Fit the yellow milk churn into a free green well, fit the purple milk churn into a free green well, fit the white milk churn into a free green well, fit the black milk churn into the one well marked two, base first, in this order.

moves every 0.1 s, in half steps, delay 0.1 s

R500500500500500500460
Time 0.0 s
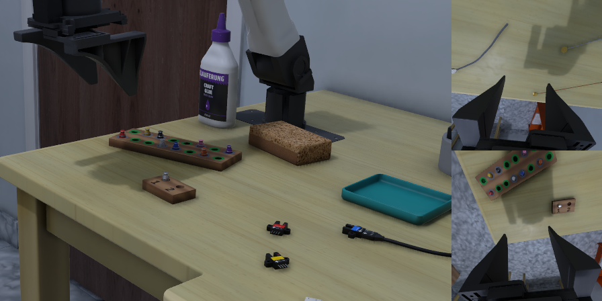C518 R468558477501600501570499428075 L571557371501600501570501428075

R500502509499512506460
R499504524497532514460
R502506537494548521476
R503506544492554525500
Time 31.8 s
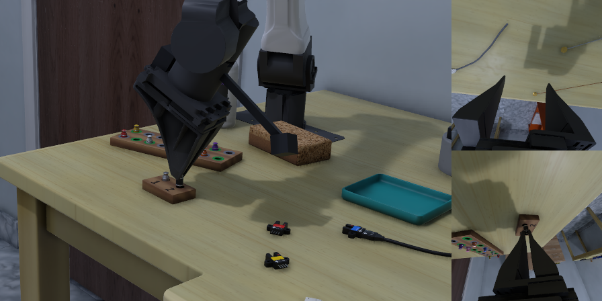C518 R490578456452586514456490411007 L571557371501600501570501428075

R503524499503508499500
hold
hold
hold
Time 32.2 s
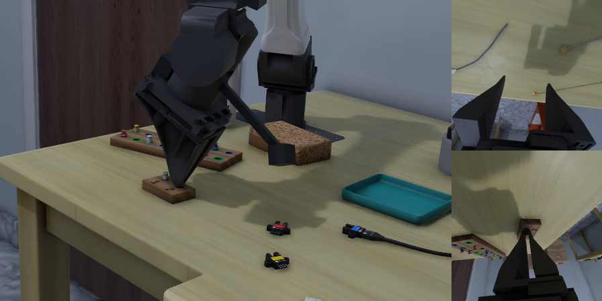C518 R490580457452586517453491412007 L571557371501600501570501428075

hold
R501512498501502498509
hold
hold
R504512502504502497500
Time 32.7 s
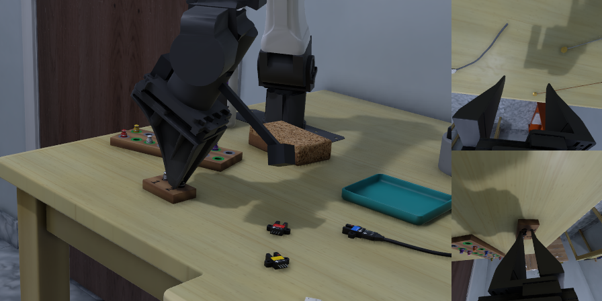C518 R490580456452586516453491412016 L571557371501600501570501428075

R502502501501502498500
R504480497498502499500
R503460495
R500440496496502500500
R501426494
R501418494
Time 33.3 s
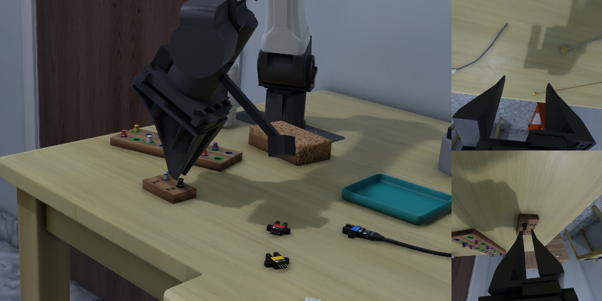C518 R490575457453586518453492412016 L571557371501600501570501428075

R503424495
R502438496
R503456499
hold
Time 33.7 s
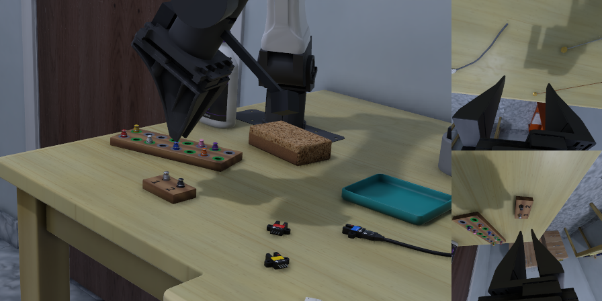C518 R490564456452586517452491413016 L571557371501600501570501428075

R504482497
hold
hold
hold
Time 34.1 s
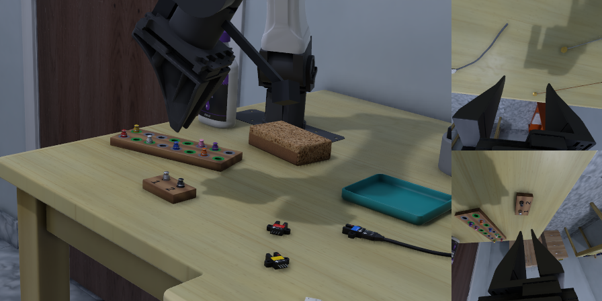C518 R490562457452586517452491413016 L571557371501600501570501428075

hold
hold
hold
hold
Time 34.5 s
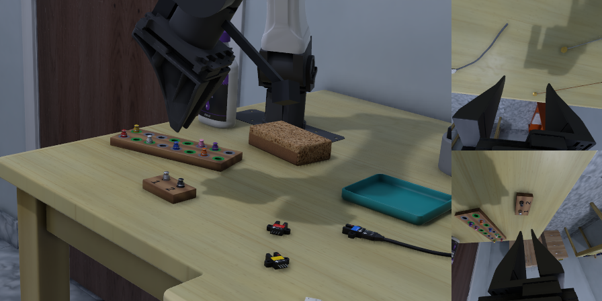C518 R490562457452586517452491413016 L571557371501600501570501428075

hold
hold
hold
hold
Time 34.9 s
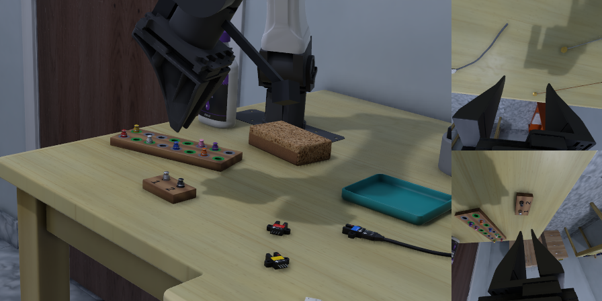C518 R490562457452586517452491413016 L571557371501600501570501428075

done
